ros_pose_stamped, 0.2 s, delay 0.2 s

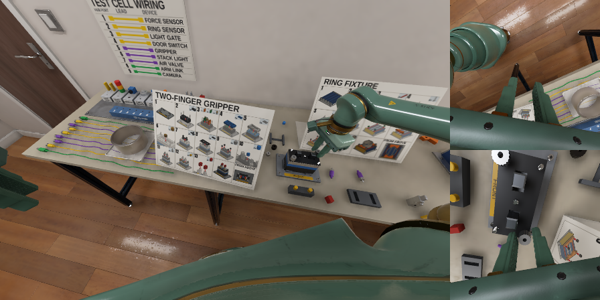R 367 -443 100, 1 0 -100, 100 -1 1, 23. L 304 295 296, 0 0 -100, 91 40 0, 25. Base. Camera 126 -19 552, 59 -15 -80, -25 -97 0
right_pose: {position: {x: 0.3674, y: -0.4428, z: 0.0997}, orientation: {x: 0.709, y: 0.705, z: 0.001, w: 0.003}}
right_gripper: {position: 0.0229}
left_pose: {position: {x: 0.3042, y: 0.2949, z: 0.2963}, orientation: {x: -0.546, y: -0.838, z: 0.000, w: 0.001}}
left_gripper: {position: 0.0247}
base: {forward: 0.0000, left: 0.0000, turn_left: 0.000}

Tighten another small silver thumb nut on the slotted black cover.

right_pose: {position: {x: 0.3668, y: -0.4424, z: 0.0993}, orientation: {x: 0.550, y: 0.835, z: -0.003, w: 0.005}}
left_pose: {position: {x: 0.3042, y: 0.2948, z: 0.2963}, orientation: {x: -0.546, y: -0.838, z: 0.001, w: 0.001}}
